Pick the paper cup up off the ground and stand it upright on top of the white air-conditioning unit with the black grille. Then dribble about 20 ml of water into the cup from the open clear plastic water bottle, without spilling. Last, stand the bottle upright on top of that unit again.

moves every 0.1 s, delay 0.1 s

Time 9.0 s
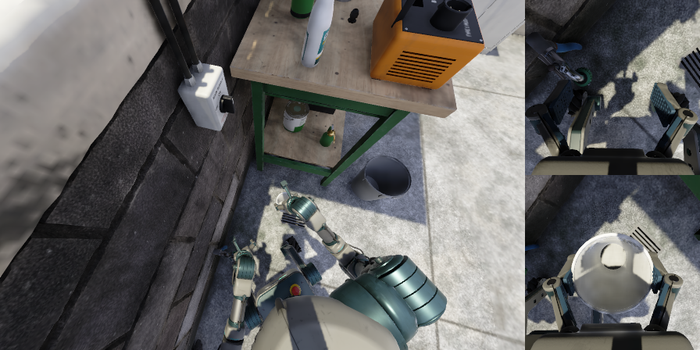C569 R527704294482593533587500550078e589688227 L475735242483594530587500549096e469687148 E470569

E562488
E587483
E610479
E630475
E646471
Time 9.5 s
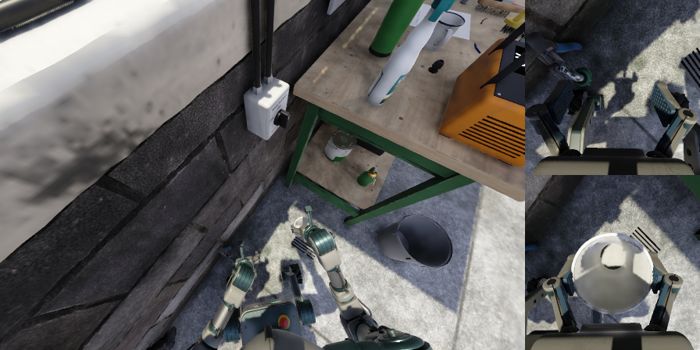C564 R548705276497593538600500510078e577689189 L480736250497594534600500510096e436689166 E494564

E660469
E670467
E676466
E678465
E675466
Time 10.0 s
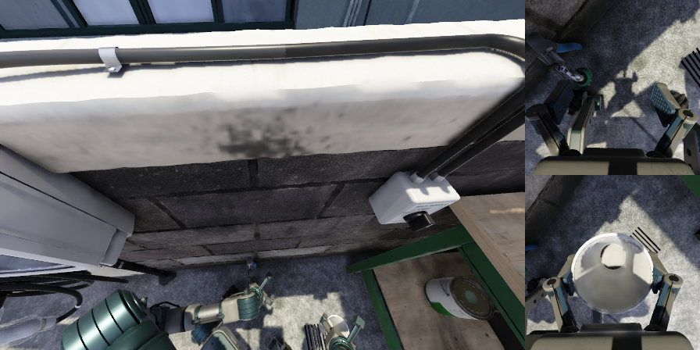C554 R563708218527593526569500428078e513693142 L501739256525594524569500428096e408692238 E546554

E668467
E657470
E642473
E624476
E603480
